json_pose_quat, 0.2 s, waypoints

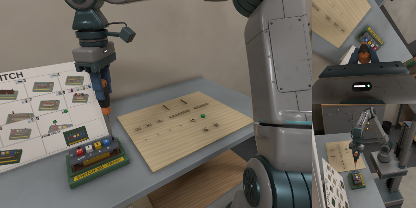R 436 212 1084, 1 2 -100, -76 66 0, 31. Camera 14 280 1270, 77 -41 -49, -49 -87 -4
{"arm": {"position": [0.436, 0.212, 1.084], "rotation": [0.008, -0.415, 0.910, 0.005], "gripper": 0.031}}

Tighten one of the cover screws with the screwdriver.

{"arm": {"position": [0.435, 0.212, 1.080], "rotation": [0.008, -0.322, 0.947, 0.005], "gripper": 0.022}}
